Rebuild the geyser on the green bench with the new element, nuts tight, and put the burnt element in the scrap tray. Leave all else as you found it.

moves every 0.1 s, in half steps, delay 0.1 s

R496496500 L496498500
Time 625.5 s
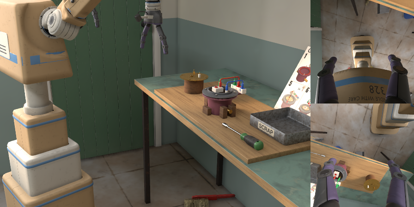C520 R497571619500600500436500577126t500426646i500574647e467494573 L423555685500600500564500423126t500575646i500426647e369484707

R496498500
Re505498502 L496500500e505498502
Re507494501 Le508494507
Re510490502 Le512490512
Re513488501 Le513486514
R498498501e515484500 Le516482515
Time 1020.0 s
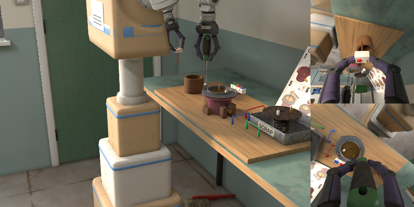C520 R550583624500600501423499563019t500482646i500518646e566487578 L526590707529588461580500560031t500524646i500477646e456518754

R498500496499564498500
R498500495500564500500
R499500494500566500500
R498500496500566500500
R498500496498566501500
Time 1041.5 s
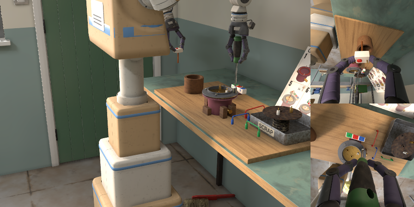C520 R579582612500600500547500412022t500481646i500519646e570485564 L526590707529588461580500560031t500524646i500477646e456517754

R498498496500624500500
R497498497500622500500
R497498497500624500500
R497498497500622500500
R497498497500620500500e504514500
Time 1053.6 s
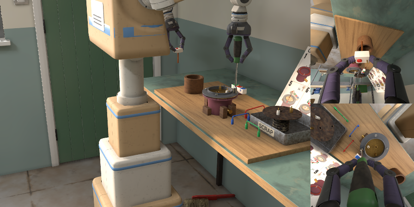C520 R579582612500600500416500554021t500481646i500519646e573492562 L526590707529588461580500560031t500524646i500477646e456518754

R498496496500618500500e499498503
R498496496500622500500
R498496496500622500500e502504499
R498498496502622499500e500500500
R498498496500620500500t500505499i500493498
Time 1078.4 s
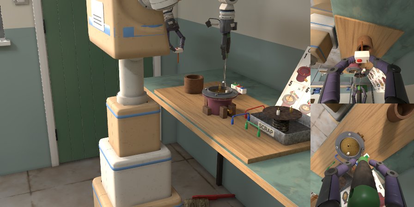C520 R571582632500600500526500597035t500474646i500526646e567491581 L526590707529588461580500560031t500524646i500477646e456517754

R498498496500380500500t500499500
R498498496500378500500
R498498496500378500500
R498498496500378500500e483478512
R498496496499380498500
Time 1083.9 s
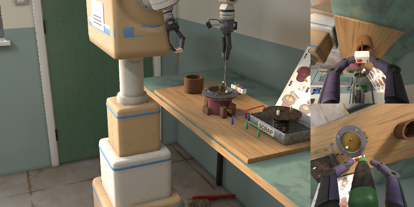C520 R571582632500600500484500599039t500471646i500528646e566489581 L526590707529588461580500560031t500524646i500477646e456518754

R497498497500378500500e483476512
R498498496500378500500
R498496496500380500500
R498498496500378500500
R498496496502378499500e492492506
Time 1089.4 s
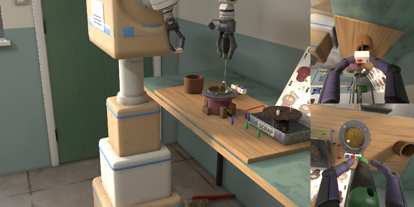C520 R571582632500600500445500584040t500472646i500528647e565487582 L526590707529588461580500560031t500524646i500477646e456517754

R498498496500382500500e483476510
R498496496500378500500
R497496497500380500500
R498498496500380500500e494496505
R499498498502382499500e499502503
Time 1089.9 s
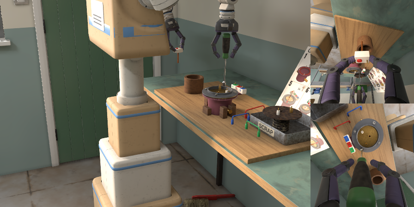C520 R571582632500600500400500493040t500472646i500528647e561481584 L526590707529588461580500560031t500524646i500477646e456517754

R498498496502382499500e501504502
R498496496499378498500e502504504
R498498496499380498500
R499498498500378500500e498502505
R498498496500380500500e501504502
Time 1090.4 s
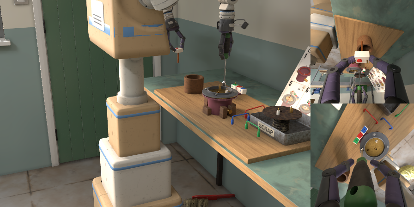C520 R571582632500600500457500410040t500472646i500528647e561481584 L526590707529588461580500560031t500524646i500477646e456517754

R498498496500382500500e501504502
R498498496500382500500e499502503
R498498496500380500500t500505500i500495500e501504502
R498496496500378500500
R498498496500386500500t500505500i500495500e499502503
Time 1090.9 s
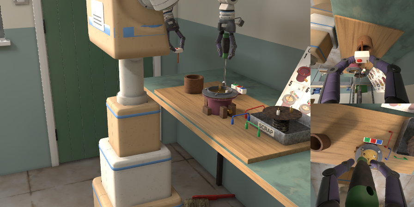C520 R571582632500600500557500418035t500474646i500526647e561481584 L526590707529588461580500560031t500524646i500477646e456517754

R498498496502428499500t500505500i500495500
R498498496502470499500t500505500i500495500
Rt500505500i500495500
Rt500505500i500495500
Rt500503499i500496499
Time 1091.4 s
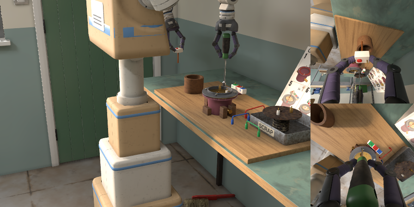C520 R571582632500600501586500450023t500481646i500520647e560481584 L526590707529588461580500560031t500524646i500477646e456518754

Rt500507497i500488496
R499498498500526500500t500510495i500483493
R499498498500570500500t500508497i500486495
R498498496500604500500i500488496
R498496496500618500500t500507498i500489497
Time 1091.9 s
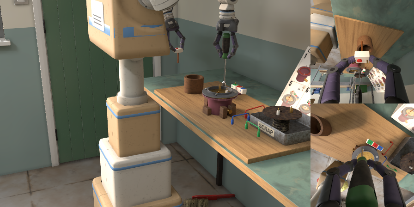C520 R571582632500600500567500425020t500482646i500519646e561482583 L526590707529588461580500560031t500524646i500477646e456518754

R498496496500620500500i500490497
R499498498499622498500t500506498i500491497
R498498496499618498500
R498498496500618500500i500492497
R498498496500620500500
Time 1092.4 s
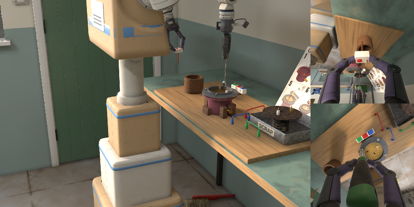C520 R571582632501600499468500405020t500481646i500519647e565488582 L526590707529588461580500560031t500524646i500477646e456518754

R498498496499620498500
R498498496499622498500e500506504
R498498496502620499500e498500505
R498496496502620499500t500505499i500492498e497496503
R498498496500618500500
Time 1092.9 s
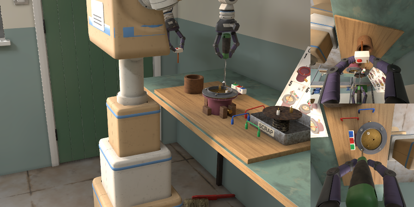C520 R571582632501600499402500481021t500482646i500519646e567492582 L526590707529588461580500560031t500524646i500477646e456517754

R498498496500622500500e500506504
R498498496500620500500e497498503
R498498496500620500500
R498498496500622500500e499502503
R498498496502620499500e500500500
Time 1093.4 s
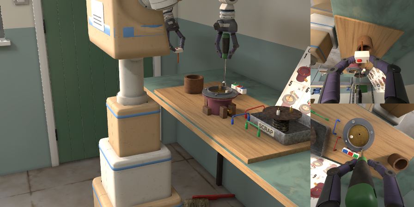C520 R571582632500600499436500576021t500481646i500519647e567493582 L526590707529588461580500560031t500524646i500477646e456518754

R498498495502620499500e498496501
R498498496500622500500
R498498496500620500500e501504502
R498498496500620500500t500503499i500496499
R498498495500618500500t500499500i500499500e501504502
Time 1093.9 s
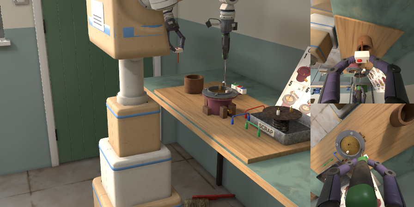C520 R571582632499600500536501593021t500481646i500519647e567493581 L526590707529588461580500560031t500524646i500477646e456518754

R497498497502570499500t500498500i500502500
R497498497502478499500t500496500i500504500e492484506
R498498496500408500500t500491500i500510500
R498496496500384500500i500508500
R498496496500378500500i500505500
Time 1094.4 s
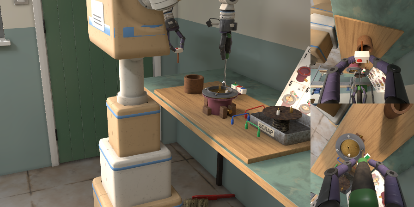C520 R571582632500600500537500593034t500474646i500525647e567491581 L526590707529588461580500560031t500524646i500477646e456518754

R498498496500380500500
R499498498500378500500
R498498496500380500500
R498496496500378500500t500501500
R498498496500382500500e483480512
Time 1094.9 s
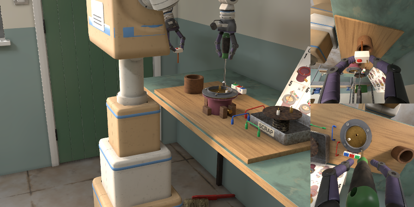C520 R571582632500600499437500577040t500471646i500528647e564486583 L526590707529588461580500560031t500524646i500477646e456518754

R499498498500378500500
R498498496500380500500
R498496496500380500500e494494505
R498496496500380500500e502504499
R498498496501378502500
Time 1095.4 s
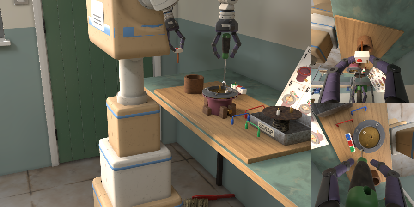C520 R571582632500600499402500482040t500472646i500528647e560481584 L526590707529588461580500560031t500524646i500477646e456517754

R498498496500380500500e499500503
R498498496500378500500e500502504
R498498496500378500500e501504502
R498498496500380500500e499502503
R498496496500380500500e501504502
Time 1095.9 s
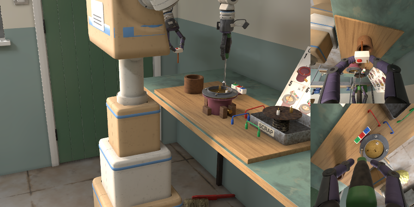C520 R571582632500600500468500405040t500472646i500528647e561482584 L526590707529588461580500560031t500524646i500477646e456517754

R498496496500378500500
R498498496500380500500e500504504
R498498496500378500500e502504504
R498498496501378502500e502504504
R499498498500404500500t500506500i500494500
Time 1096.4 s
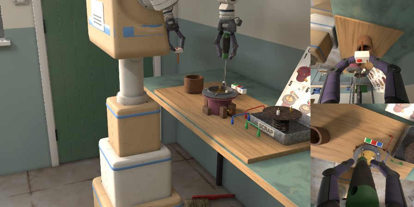C520 R571582632500600500568500427040t500472646i500528647e561481584 L526590707529588461580500560031t500524646i500477646e456517754

R498498496500452500500e500506504
Rt500506500
R498498496t500506500i500494500
Rt500506500i500494500
Rt500506500i500494500
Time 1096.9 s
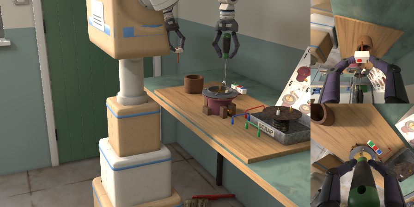C520 R571582632500600500588500452025t500480647i500522647e560481584 L526590707529588461580500560031t500524646i500477646e456517754

Rt500503499i500496499
Rt500505497i500491496
R498502496
R498508496t500508498i500490497
R498510496
hold
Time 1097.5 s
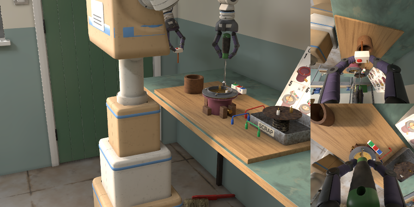C520 R571583632500600500588500452022t500481646i500520646e561482584 L526590707529588461580500560031t500524646i500477646e456517754

hold
hold
R500502496500524500500t500513495i500482494
R500498496500548500500t500521491i500470487
R498498496500562500500t500527486i500462480
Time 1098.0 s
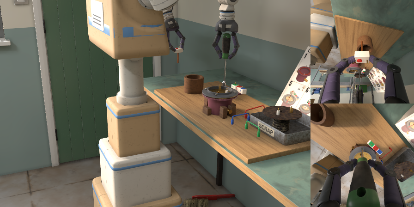C520 R571583632500600500585500447021t500482647i500520646e561482584 L526590707529588461580500560031t500524646i500477646e456518754

R498500496499564498500t500527486
R498500496499564498500t500527486
R498498496500562500500
R498498496502564499500
R498500496501564497500
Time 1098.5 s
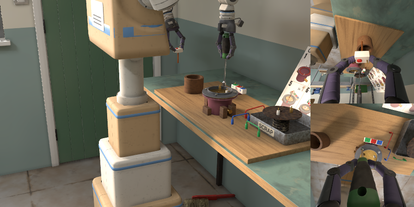C520 R571583632500600500545500411020t500482646i500519646e563485583 L526590707529588461580500560031t500524646i500477646e456517754

R498500496499562498500
R500498496500562500500
R500498496500562500500
R500500496500562500500
R498500496500562500500
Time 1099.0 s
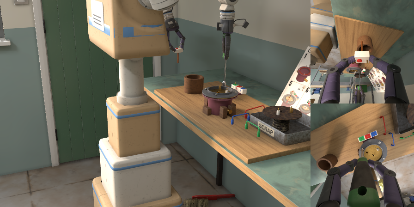C520 R571583632500600500491500400019t500483646i500519646e565489582 L526590707529588461580500560031t500524646i500477646e456517754

R498498496499562498500
R498498496499562498500
R498500496500562500500
R498500496500562500500
R498498496500562500500e500506504
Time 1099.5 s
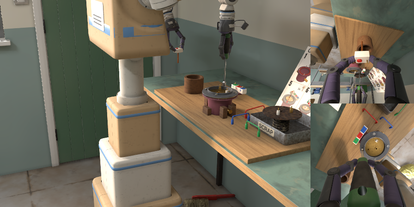C520 R571583632500600500440500420019t500483646i500519646e567492581 L526590707529588461580500560031t500524646i500477646e456517754

R498498496499562498500
R498498496499562498500e496498506
R498500496500562500500
R498500496500560500500
R498498496500562500500e498500505
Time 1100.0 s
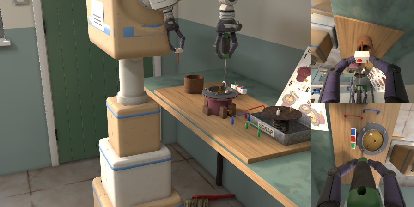C520 R571583632500600500407500463020t500483646i500519646e567493581 L526590707529588461580500560031t500524646i500477646e456517754

R498498496500560500500
R498498495500546500500e496496506
R498498496500488500500e497498503
hold
hold
